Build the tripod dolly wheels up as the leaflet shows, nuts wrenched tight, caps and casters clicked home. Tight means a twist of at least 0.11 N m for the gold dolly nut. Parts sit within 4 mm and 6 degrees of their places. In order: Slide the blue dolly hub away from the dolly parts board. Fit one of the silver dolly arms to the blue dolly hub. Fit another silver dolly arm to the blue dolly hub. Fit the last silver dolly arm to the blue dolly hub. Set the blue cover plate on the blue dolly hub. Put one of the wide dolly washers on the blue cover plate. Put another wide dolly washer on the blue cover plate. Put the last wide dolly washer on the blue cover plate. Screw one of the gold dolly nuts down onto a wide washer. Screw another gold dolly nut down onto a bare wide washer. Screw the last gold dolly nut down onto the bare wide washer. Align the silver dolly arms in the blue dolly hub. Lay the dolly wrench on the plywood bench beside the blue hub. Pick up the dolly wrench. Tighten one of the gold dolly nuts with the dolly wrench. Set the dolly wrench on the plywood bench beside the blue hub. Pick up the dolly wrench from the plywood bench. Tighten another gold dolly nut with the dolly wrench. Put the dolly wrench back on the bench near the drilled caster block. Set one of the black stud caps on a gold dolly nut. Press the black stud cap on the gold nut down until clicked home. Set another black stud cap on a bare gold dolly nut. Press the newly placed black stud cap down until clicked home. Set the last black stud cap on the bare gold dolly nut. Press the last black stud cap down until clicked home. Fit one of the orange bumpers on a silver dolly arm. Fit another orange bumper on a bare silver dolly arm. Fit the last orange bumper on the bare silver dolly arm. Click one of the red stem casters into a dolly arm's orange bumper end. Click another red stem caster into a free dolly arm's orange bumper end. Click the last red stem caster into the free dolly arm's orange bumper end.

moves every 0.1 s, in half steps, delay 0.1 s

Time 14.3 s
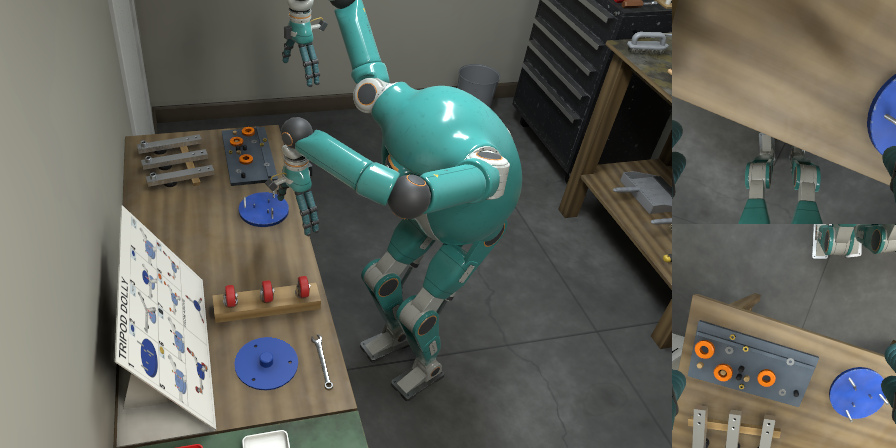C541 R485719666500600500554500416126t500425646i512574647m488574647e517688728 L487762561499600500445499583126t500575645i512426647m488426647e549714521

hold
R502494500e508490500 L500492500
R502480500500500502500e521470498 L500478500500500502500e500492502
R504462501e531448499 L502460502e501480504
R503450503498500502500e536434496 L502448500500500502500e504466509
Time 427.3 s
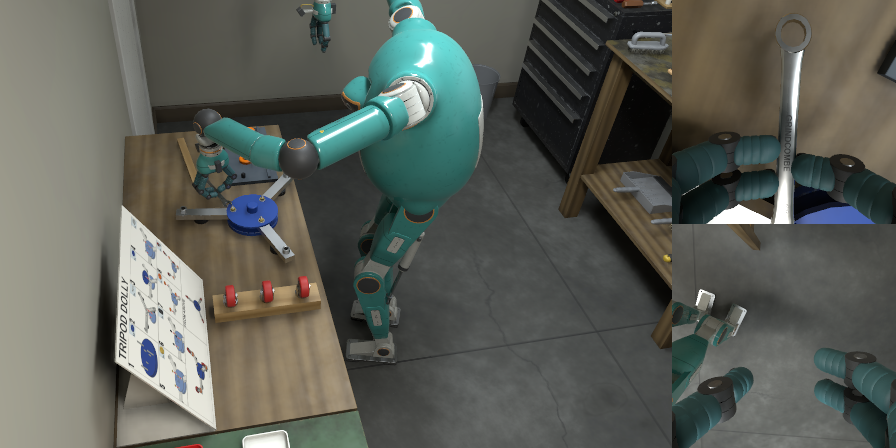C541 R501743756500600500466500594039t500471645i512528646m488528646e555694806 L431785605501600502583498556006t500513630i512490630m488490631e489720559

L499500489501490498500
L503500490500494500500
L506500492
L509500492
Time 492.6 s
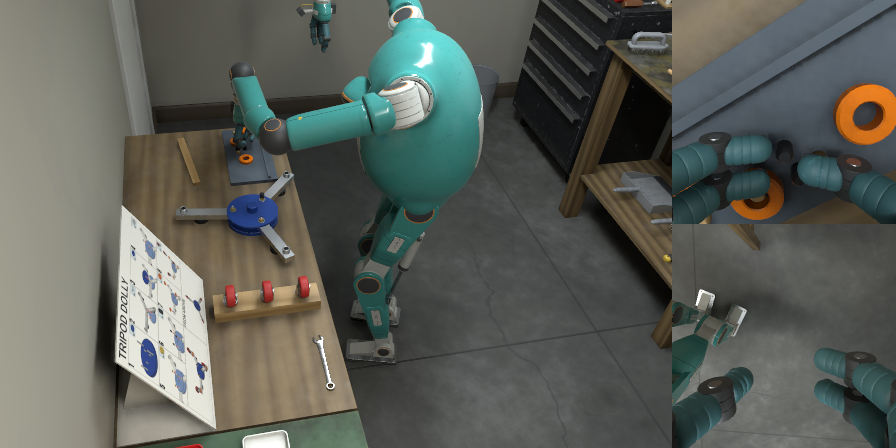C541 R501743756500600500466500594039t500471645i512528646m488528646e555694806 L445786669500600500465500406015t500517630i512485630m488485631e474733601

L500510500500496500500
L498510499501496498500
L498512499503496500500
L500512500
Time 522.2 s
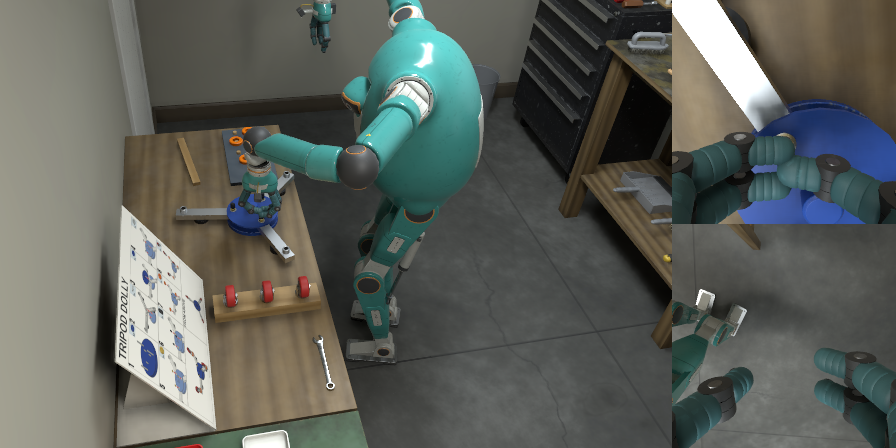C541 R501743756500600500466500594039t500471645i512528646m488528646e555694806 L464780579500600500400500504000t500505628i512498630m488497629e522706535

hold
hold
Lt500499500i500501500m500501500
L500504500t500500501i500499500m500500501
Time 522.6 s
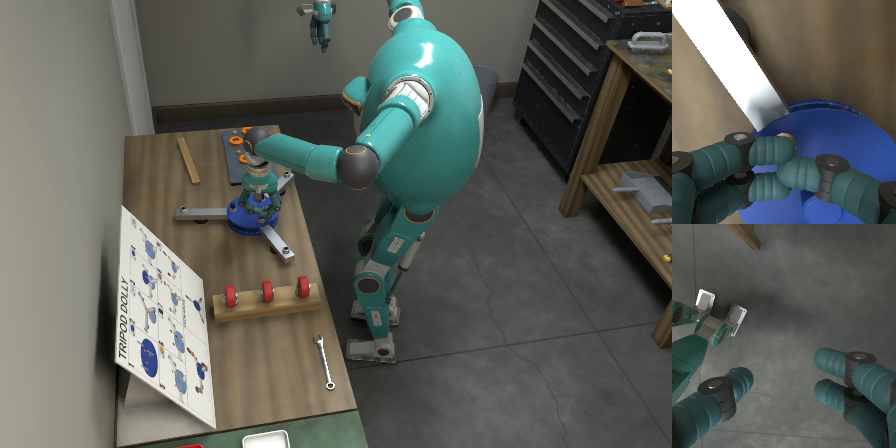C541 R501743756500600500466500594039t500471645i512528646m488528646e555694806 L464780579500600500400500504000t500505628i512498630m488498629e522706535

L500508500i500499500
L502514501t500499500i500501499m500501499
L503518500t500497499i500504498m500503498
L503520500t500496499i500505498m500504498
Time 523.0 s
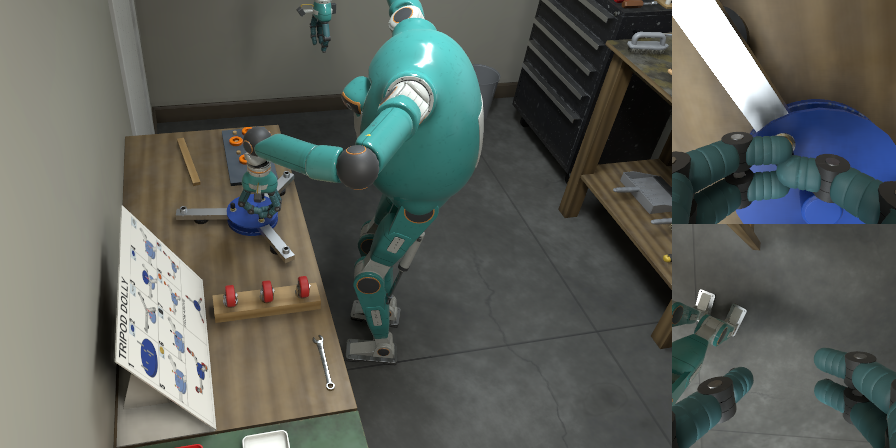C541 R501743756500600500466500594039t500471645i512528646m488528646e555694806 L464781579499600500400499504000t500505627i512496630m488497630e522707535

L503524500m500504498
L506524499t500497500
L506522499i500503499m500503499
hold
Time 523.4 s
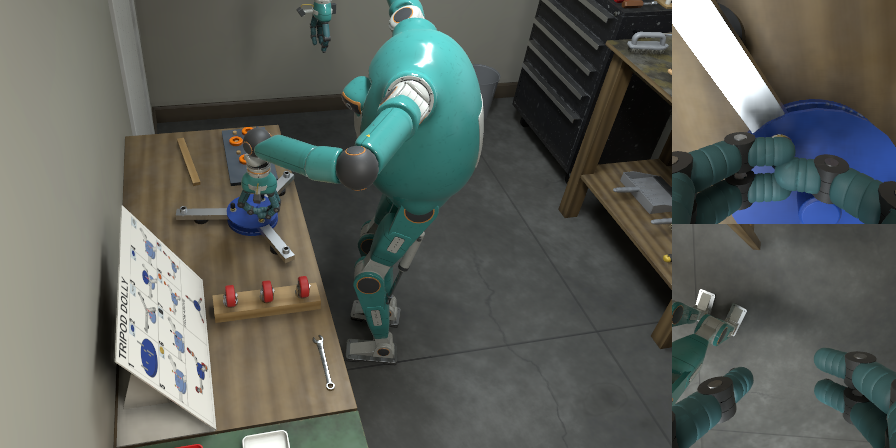C541 R501743756500600500466500594039t500471645i512528646m488528646e555694806 L463782579499600500400499504000t500504625i512498629m488498629e521707535

Lt500498500i500502499
Lt500498501m500502500
L506522499i500502500
L506526499t500498501
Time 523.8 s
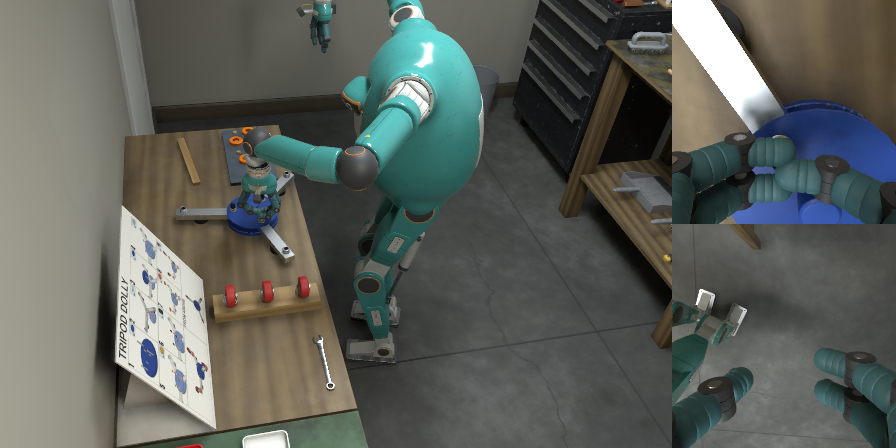C541 R501743756500600500466500594039t500471645i512528646m488528646e555694806 L463782579499600500400499504000t500504625i512498628m488498628e521707535

L506528499
Li500501500m500501500
Lt500499502
Li500501501m500501501
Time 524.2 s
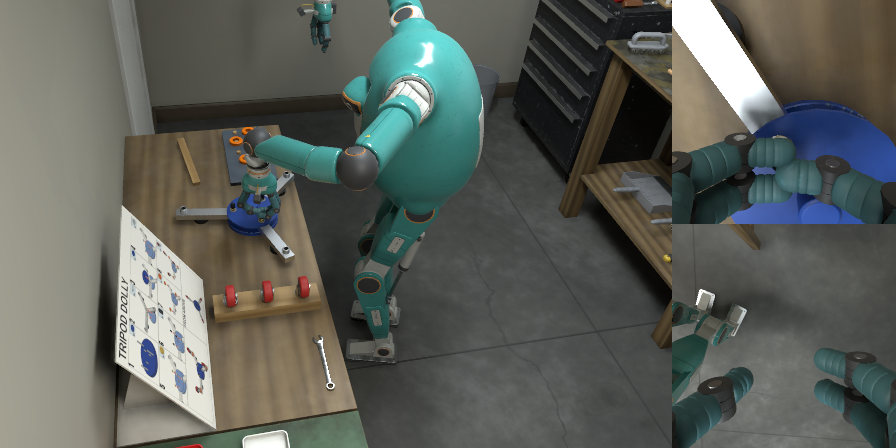C541 R501743756500600500466500594039t500471645i512528646m488528646e555694806 L463782579499600500400499504000t500504624i512498627m488498627e521708535

hold
L507528498
L507530498m500501501
L507532498
Li500500501
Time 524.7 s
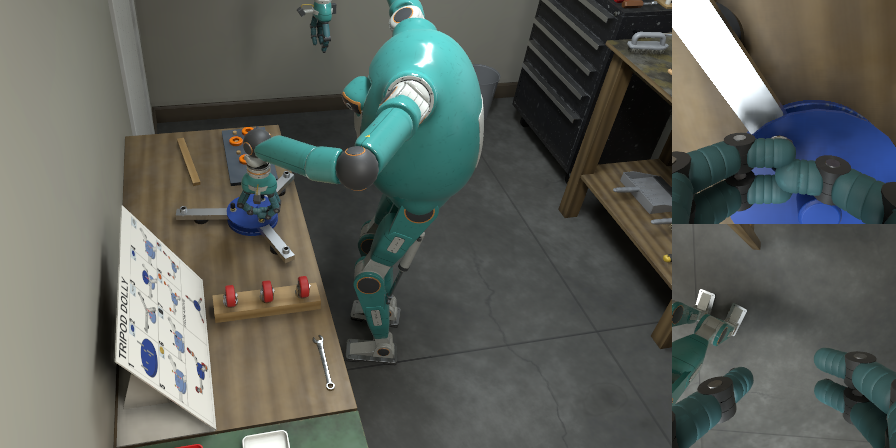C541 R501743756500600500466500594039t500471645i512528646m488528646e555694806 L463782579499600500400499504000t500504623i512498627m488498627e521708535

Li500500502m500500502
Lt500500503i500500502
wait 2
L507534498t500500503
L507536498
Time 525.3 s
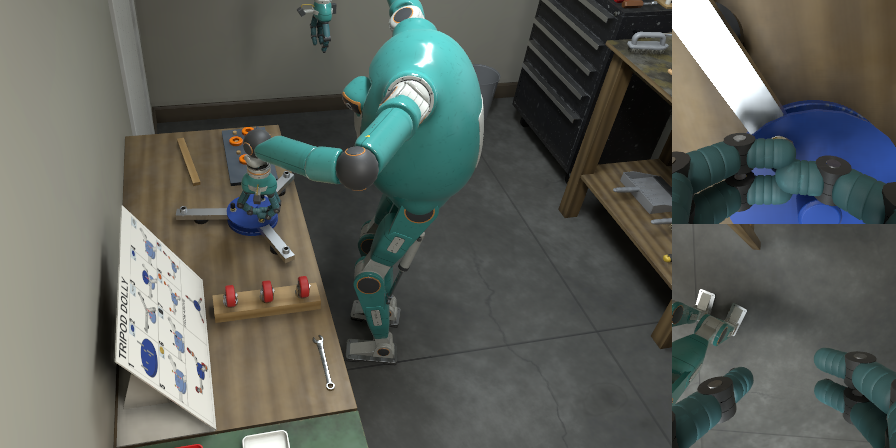C541 R501743756500600500466500594039t500471645i512528646m488528646e555694806 L463782579499600500400499504000t500504623i512498626m488498626e521708535

Lm500499502
Li500499503
Lm500499503
Lt500500504i500499503
hold
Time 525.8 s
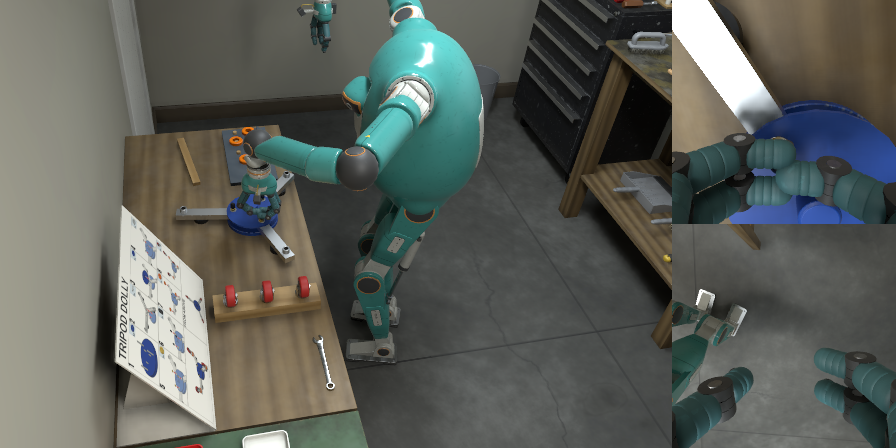C541 R501743756500600500466500594039t500471645i512528646m488528646e555694806 L463782579498600500400498504000t500504622i512498625m488498625e521708535

L508538499t500501504
Lm500499503
Lt500501504
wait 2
L507530498
L507524498i500498503
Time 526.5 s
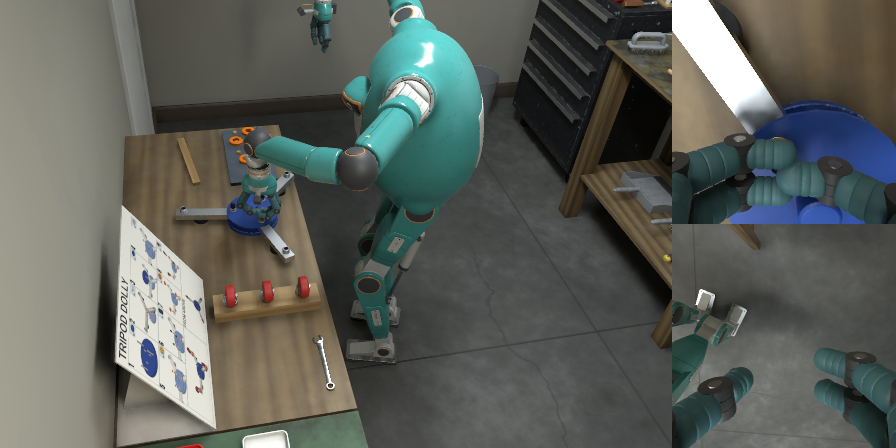C541 R501743756500600500466500594039t500471645i512528646m488528646e555694806 L463783579498600500400498504000t500505622i512498625m488498625e521708535

L507518498t500501504m500498504
L507512498
L507508498i500498503
L506504499
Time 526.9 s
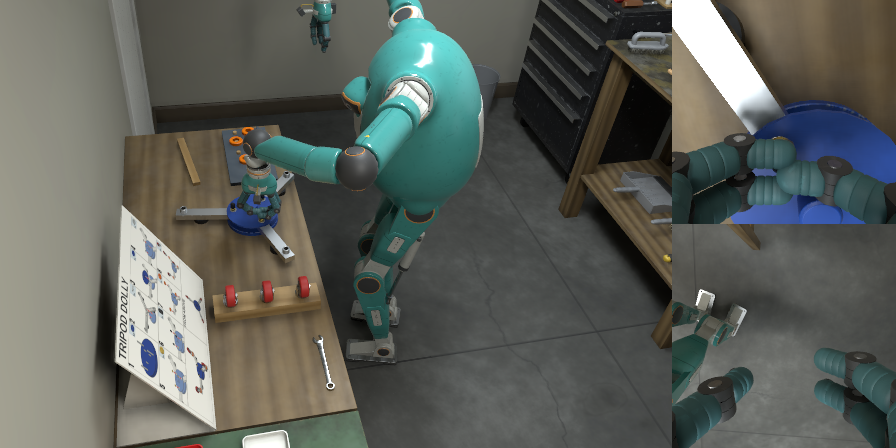C541 R501743756500600500466500594039t500471645i512528646m488528646e555694806 L464782579499600500400499504000t500505623i512498626m488498626e521707535

L504504498m500498502
hold
hold
L500500500500500500500
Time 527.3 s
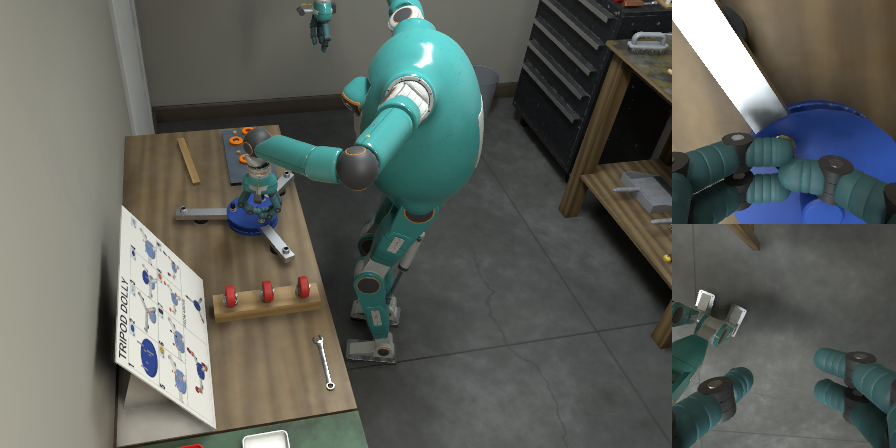C541 R501743756500600500466500594039t500471645i512528646m488528646e556694806 L464782579500600500400500504000t500506625i512497628m488497628e521707535

hold
Lt500499500
Li500501500
Lm500501500
Lt500502501i500498501m500498501
Lt500508503i500491502m500491502
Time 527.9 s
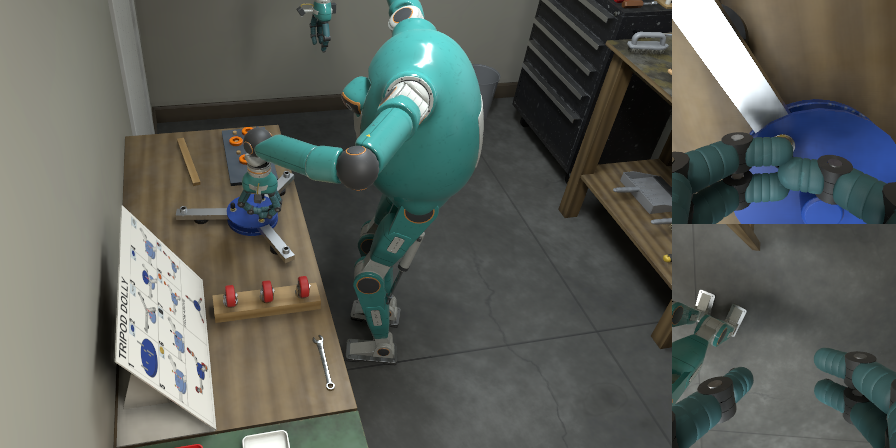C541 R501743756500600500466500594039t500471645i512528646m488528646e556694806 L464781579499600500400499504000t500506626i512497628m488496628e522707535

Lt500513503i500486502m500486502
Lt500512503i500488502
Lt500510503m500493501
Lt500503501
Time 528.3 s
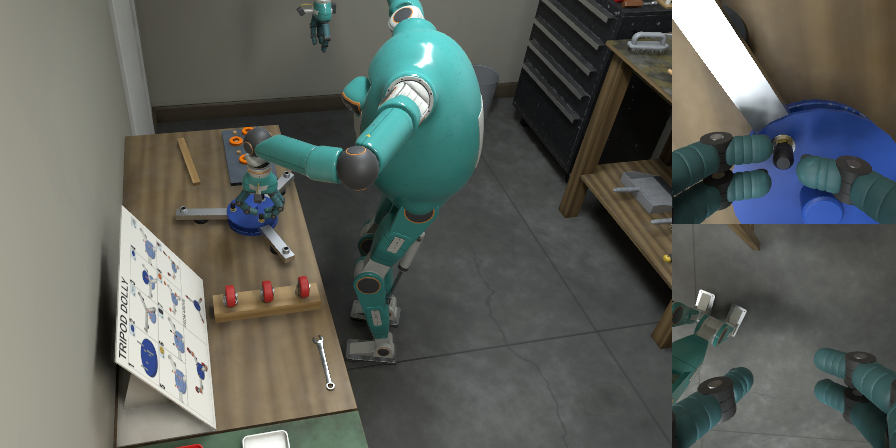C541 R501743756500600500466500594039t500471645i512528646m488528646e555694806 L464781579499600500400499504016t500517628i512484631m488484630e522707535

Li500499500
L503500500t500498500i500501500m500501500
L503496500
L500490500
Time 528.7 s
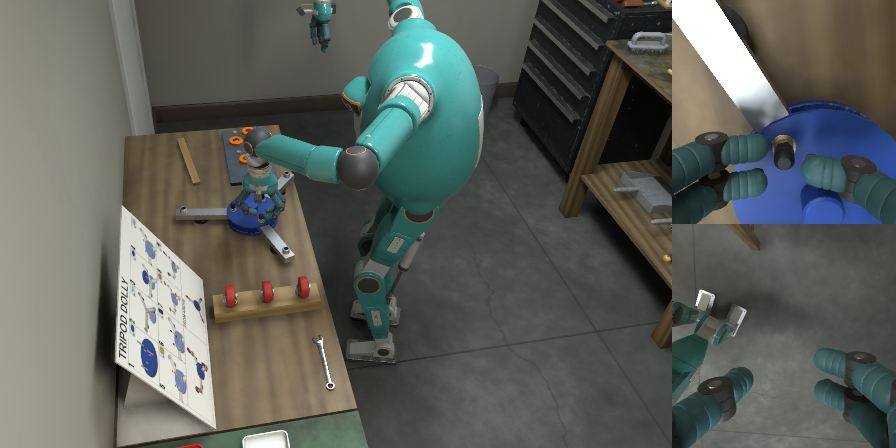C541 R501743756500600500466500594039t500471645i512528646m488528646e555694806 L464781579499600500400499504018t500518629i512483631m488483631e522707535

L500490500
Lt500499500i500501500m500501500
hold
hold
L498484503t500503500i500497500m500497500
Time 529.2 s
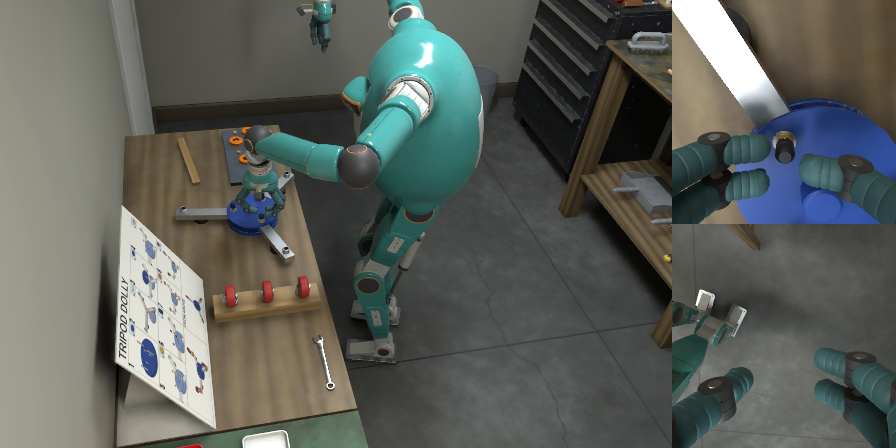C541 R501743756500600500466500594039t500471645i512528646m488528646e555694806 L464780579499600500400499504016t500517629i512484631m488484631e522706535

L496470512t500511500i500488500m500488500
L488472544t500515500i500484500m500484500
L480486578
L472496597m500493500
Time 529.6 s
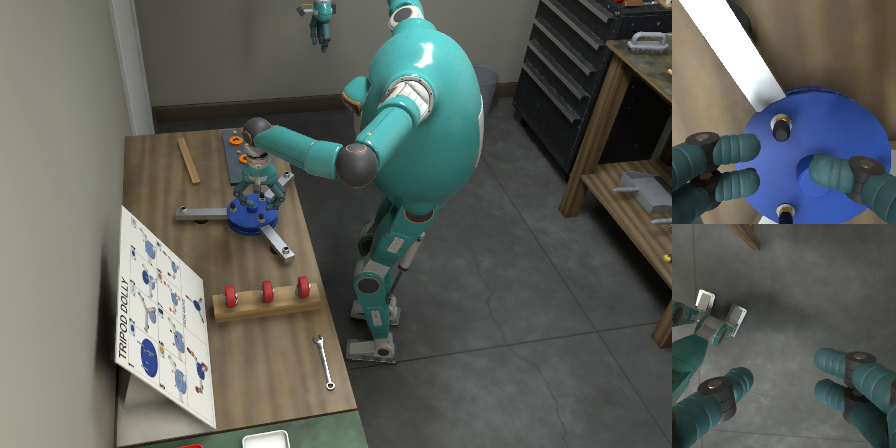C541 R501743756500600500466500594039t500471645i512528646m488528646e555694806 L463775583499600500400499504034t500526629i512475631m488476631e520707536

L470500603500502497500
L470500606t500501501
L470500606
L472500605
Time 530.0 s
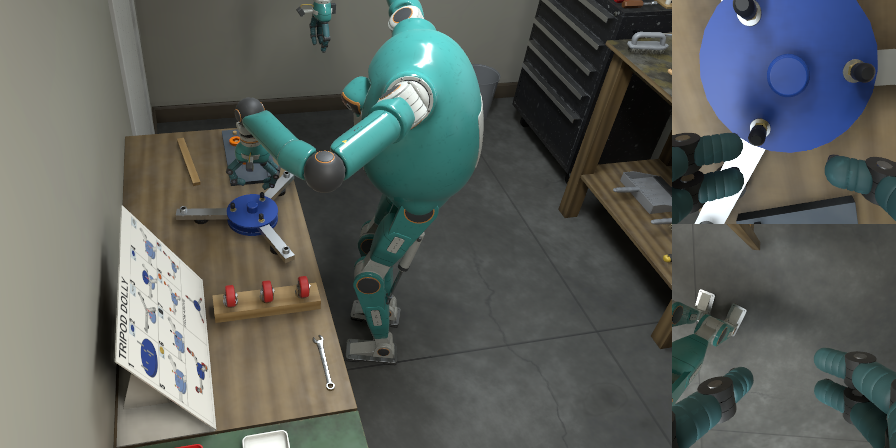C541 R501743756500600500466500594039t500471645i512528646m488528646e555694806 L457774605501600500400501505047t500533629i512468631m488469631e502718546

L473502603
L472500605499502502500
L472500605
L472500605
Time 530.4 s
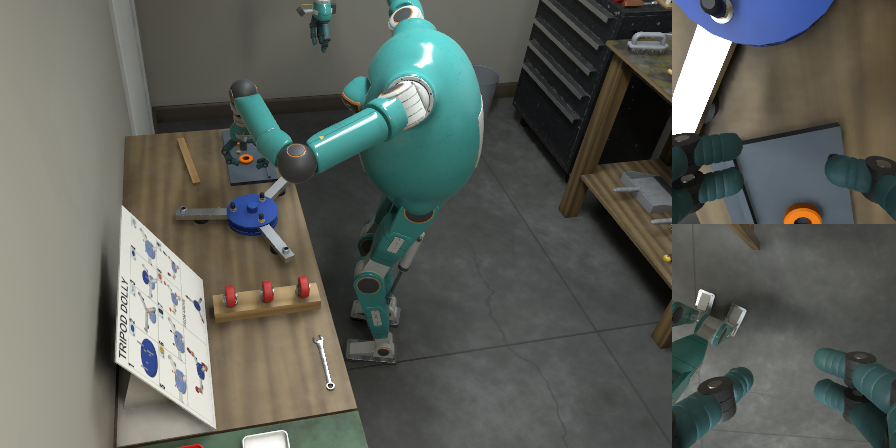C541 R501743756500600500466500594039t500471645i512528646m488528646e555694806 L450774628501600500400501505047t500533630i512468631m488469631e486725564

L472500605
L472500605
L472502605
L472502605
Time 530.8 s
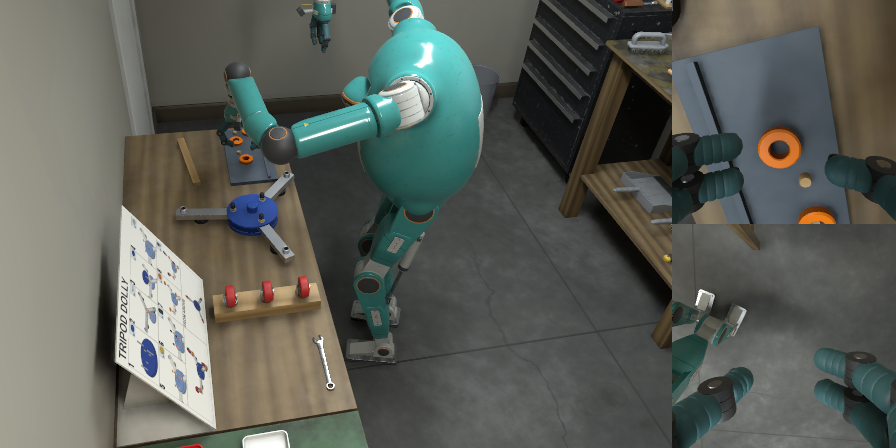C541 R501743756500600500466500594039t500471645i512528646m488528646e555694806 L444774650501600500400501505047t500533630i512468631m488469631e476726585

L473506603502502501500
L477526588
L483546568
L490550538
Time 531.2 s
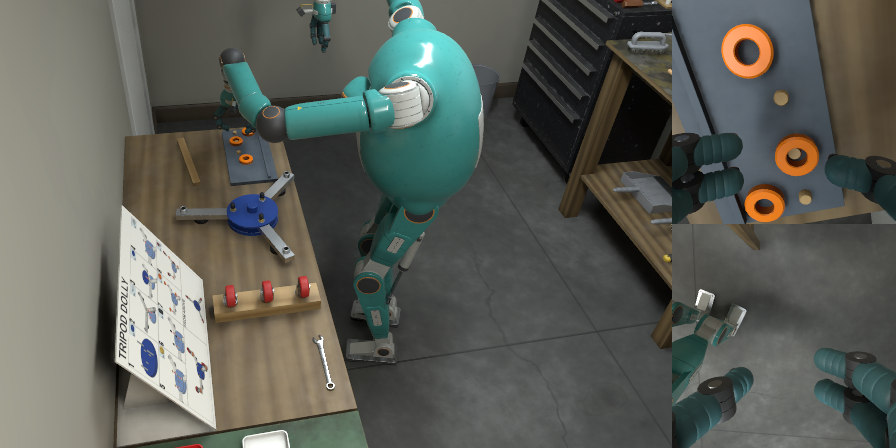C541 R501743756500600500466500594039t500471645i512528646m488528646e555694806 L438777672501600500400501506047t500533630i512468631m488469631e472726607

L495540513
L499522502
L500508500500500500500
hold
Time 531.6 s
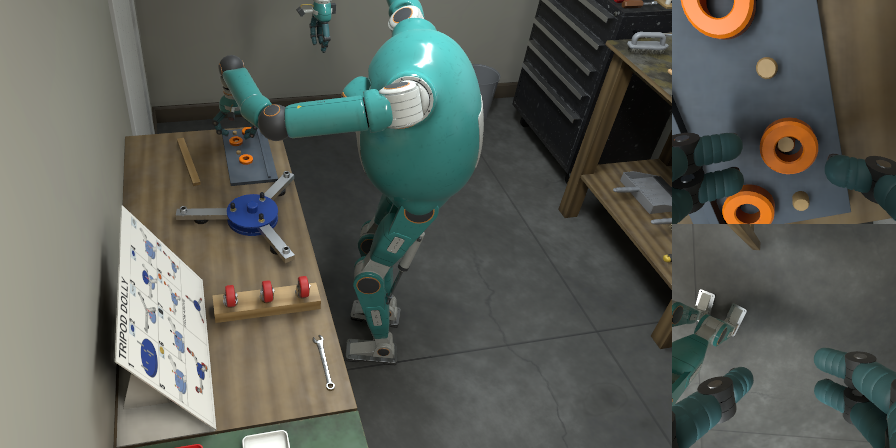C541 R501743756500600500466500594039t500471645i512528646m488528646e555694806 L436785677500600500400500506047t500533630i512468631m488469631e473729612

hold
hold
L498504499
L497510500
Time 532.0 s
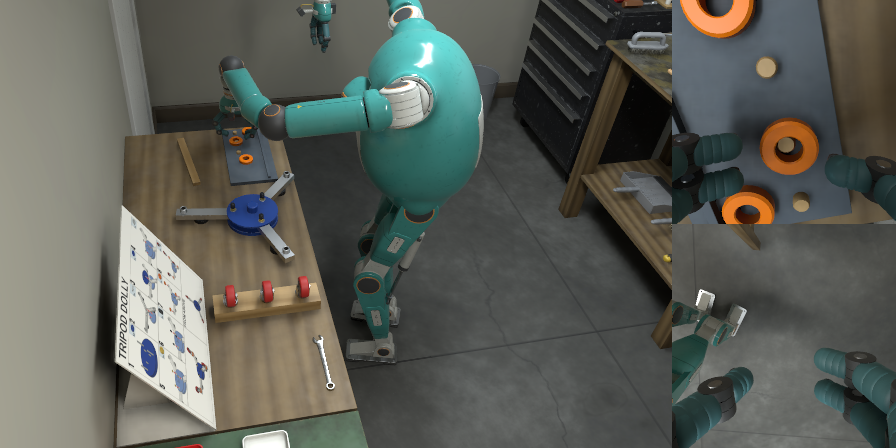C541 R501743756500600500466500594039t500471645i512528646m488528646e555694806 L436785677501600500400500506047t500533630i512468631m488469631e473729613

L496512502
L499512502
L499510502
L499512502
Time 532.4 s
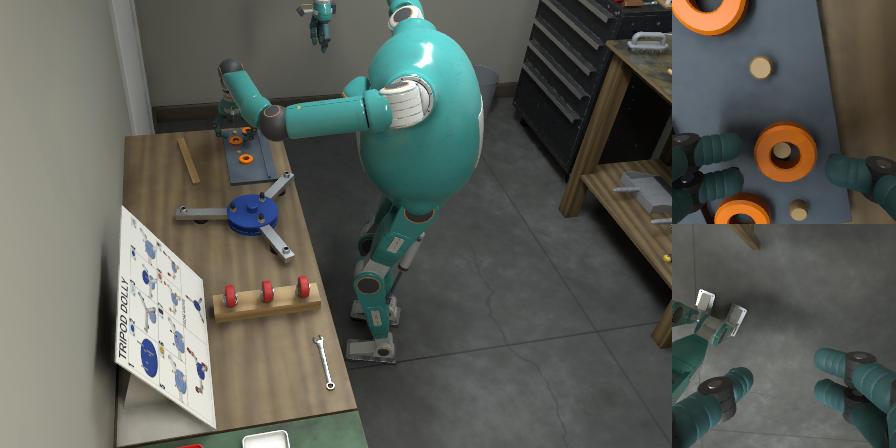C541 R501743756500600500466500594039t500471645i512528646m488528646e555694806 L436788677501600500400501506047t500533630i512468631m488469631e473730613

L500512500
L500512500
L500510500
L500512500
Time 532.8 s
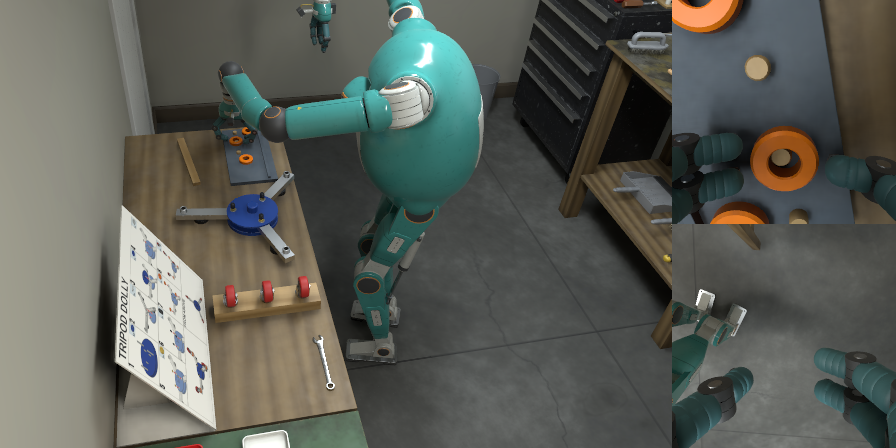C541 R501743756500600500466500594039t500471645i512528646m488528646e555694806 L436790677500600500400500506047t500533630i512468631m488469631e473732613

L500512500
L500512500
L500510500
L500500500t500500499
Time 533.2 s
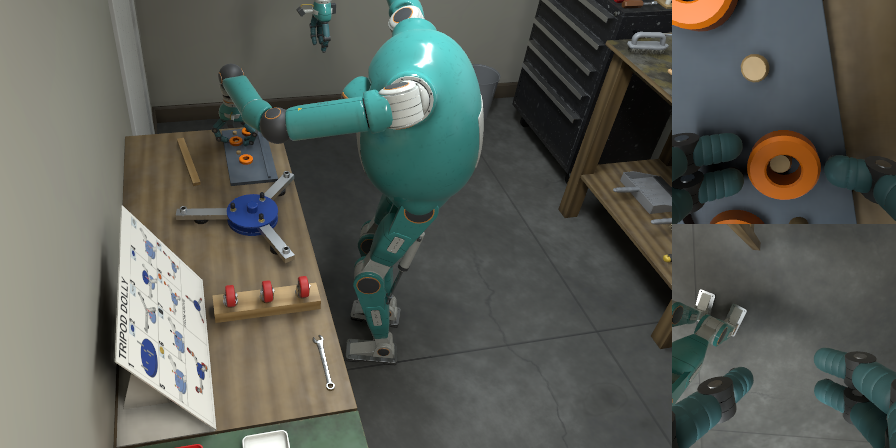C541 R501743756500600500466500594039t500471645i512528646m488528646e555694806 L436792677500600500400500506047t500532630i512468631m488469631e473732614

hold
hold
hold
Lt500500501i500501500
hold
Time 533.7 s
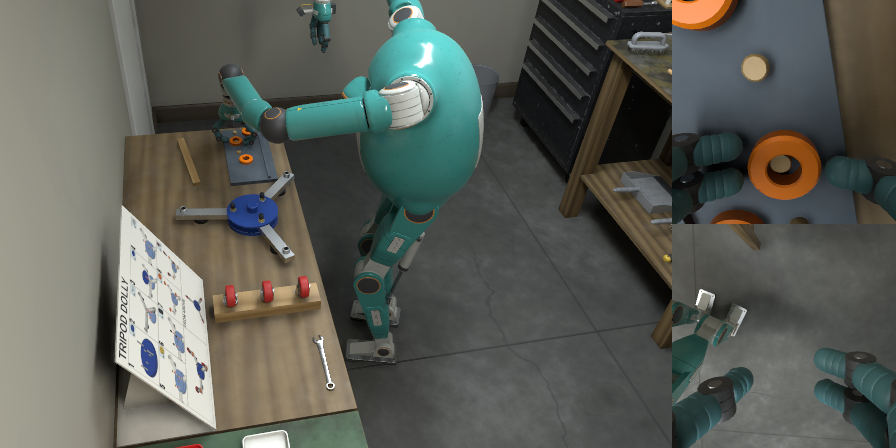C541 R501743756500600500466500594039t500471645i512528646m488528646e555694806 L436792677501600500400501506047t500532629i512468631m488469631e473732614

Lt500494501i500504500m500504500
Lt500491500i500505500m500505500
Lt500494500i500505500m500505500
Lt500496500i500505500m500505500
Lt500503500i500505500m500500499
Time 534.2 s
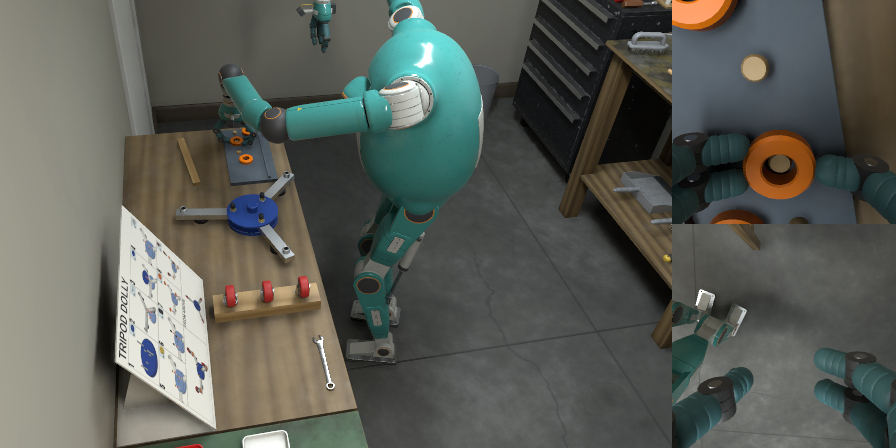C541 R501743756500600500466500594039t500471645i512528646m488528646e555694806 L436792677500600500400500506036t500526630i512473631m488472631e473732614

Lt500501499i500501499m500501499
Lt500499498i500501499m500502499
Lt500495498i500501499m500504499
Lt500497499i500501500m500502500
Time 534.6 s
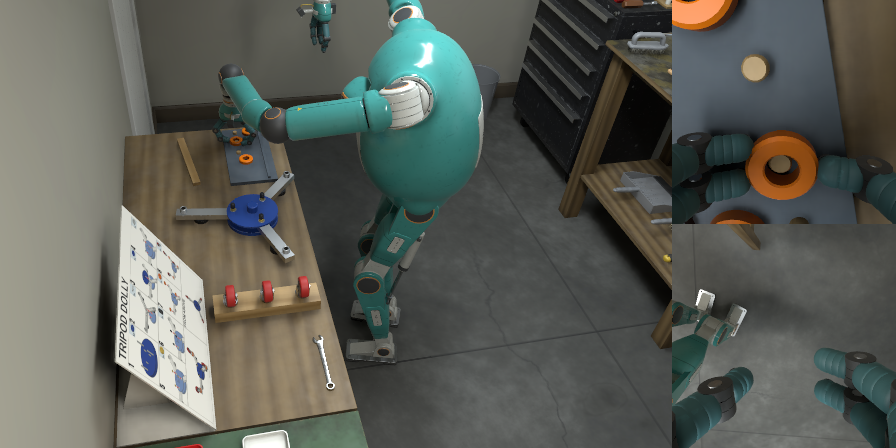C541 R501743756500600500466500594039t500471645i512528646m488528646e555694806 L436792677500600500400500506036t500527629i512475630m488474630e473732614

Lt500497499i500502499m500503499
hold
Li500503499m500504499
hold
